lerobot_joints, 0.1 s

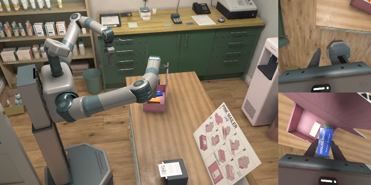R joints 113 25 -107 91 -69 83 -113, 636 -114 148, 0 1 -100, -11 -99 -1, 54. L joints 133 56 -114 127 115 -87 67, 444 285 190, 0 0 -100, 3 -100 0, 34. Torso joints 632. Base. Camera 120 -1269 1192, 26 73 -63, 94 -34 -1
{"right_j1.pos": 113.0, "right_j2.pos": 25.1, "right_j3.pos": -107.0, "right_j4.pos": 90.5, "right_j5.pos": -69.1, "right_j6.pos": 83.1, "right_j7.pos": -112.7, "right_grip.pos": 42, "left_j1.pos": 132.8, "left_j2.pos": 56.4, "left_j3.pos": -114.4, "left_j4.pos": 127.4, "left_j5.pos": 115.1, "left_j6.pos": -86.5, "left_j7.pos": 66.8, "left_grip.pos": 27, "t1.pos": 632.1, "forward.pos": 0.0, "left.pos": 0.0, "turn_left.pos": 0.0}

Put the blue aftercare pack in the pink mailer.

{"right_j1.pos": 113.0, "right_j2.pos": 25.0, "right_j3.pos": -107.0, "right_j4.pos": 90.4, "right_j5.pos": -69.1, "right_j6.pos": 83.2, "right_j7.pos": -112.7, "right_grip.pos": 41, "left_j1.pos": 132.8, "left_j2.pos": 56.5, "left_j3.pos": -114.4, "left_j4.pos": 127.3, "left_j5.pos": 115.1, "left_j6.pos": -86.5, "left_j7.pos": 66.7, "left_grip.pos": 27, "t1.pos": 632.1, "forward.pos": 5.9, "left.pos": 43.8, "turn_left.pos": -2.3}
